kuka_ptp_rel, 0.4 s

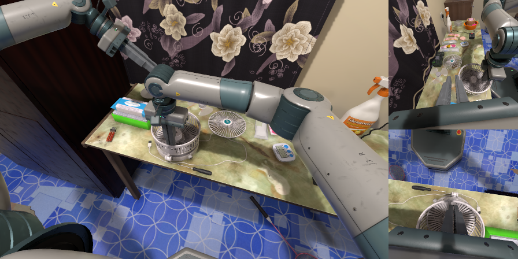R joints 80 -13 -88 80 -100 92 -87, 495 230 85, 0 0 -100, 0 100 0, 4. L joints 104 66 -100 90 -47 66 -59, 643 340 285, 19 -68 -70, -97 -26 0, 12. Torso joints 612. Base. Head 17 48. Camera 130 27 615, 63 20 -75, 30 -95 0

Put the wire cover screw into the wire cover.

R: PTP_REL {A1 -0.42, A2 -0.02, A3 -0.45, A4 -0.05, A5 -0.34, A6 -0.42, A7 0.03}
R: GRIP(5.6)
